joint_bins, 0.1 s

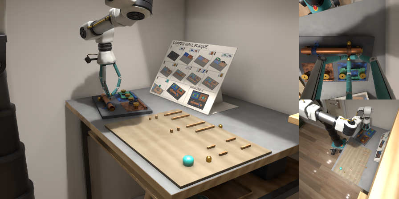R joints 72 12 -104 93 67 -74 55, 524 79 44, 6 -1 -100, 85 53 5, 8, tips 0 -11 198, 8 5 198, -10 5 198. Torso joints 479. Base. Camera -274 -927 406, 69 66 -29, 69 -73 -1

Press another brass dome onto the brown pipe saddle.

128 128 128 128 128 128 128 0 128 128 128 128 128 128 128 128 128 128 128 128 128
